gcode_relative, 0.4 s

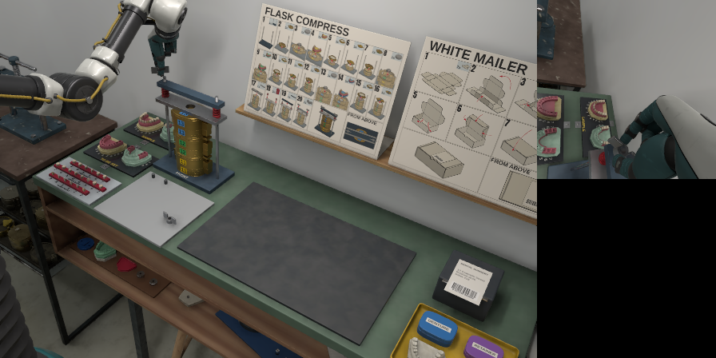R 631 -311 309, -1 0 -100, 77 63 -1, 6, tips 15 32 124, 16 60 125, 7 45 63, -10 43 56, -22 42 51. Base. Camera -558 -965 934, 78 22 -59, 30 -95 5

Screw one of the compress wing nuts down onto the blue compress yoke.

G91 G1 X10.6 Y-3.1 Z-2.9 A0.2 B0.0 C1.2 S0.0
